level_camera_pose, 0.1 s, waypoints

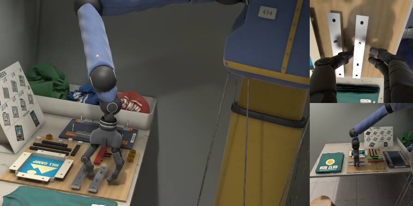R -79 764 1616, 0 100 0, 100 0 -8, 44, tips 0 -34 177, 15 33 178, -15 32 178. Camera 803, 4 28 96, 99 -15 0
R480691654500600500600500492044t500500500i500500500m500500500

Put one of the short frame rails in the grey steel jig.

R478693654500600500599500489036t500507498i500495499m500494498
